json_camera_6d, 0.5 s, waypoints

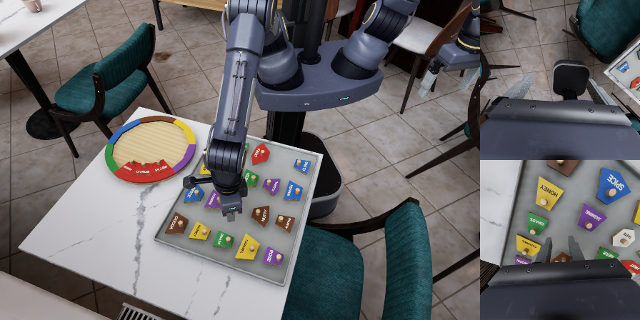R -29 134 822, 0 64 77, -21 -75 62, 32. L 528 -185 810, 0 64 77, -98 17 -14, 110. Base. Camera 1532, 0 -64 -77
{"right": {"position": [-0.029, 0.134, 0.822], "rotation": [-0.979, 0.158, -0.131, -0.206, -0.755, 0.623], "gripper": 0.032}, "left": {"position": [0.528, -0.185, 0.810], "rotation": [0.221, 0.752, -0.621, -0.975, 0.172, -0.138], "gripper": 0.110}, "base": [0.000, 0.000, 0.000]}

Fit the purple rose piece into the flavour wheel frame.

{"right": {"position": [0.091, 0.214, 0.759], "rotation": [-0.978, 0.160, -0.130, -0.206, -0.753, 0.625], "gripper": 0.032}, "left": {"position": [0.528, -0.184, 0.810], "rotation": [0.221, 0.751, -0.622, -0.975, 0.172, -0.138], "gripper": 0.110}, "base": [0.000, 0.000, 0.000]}
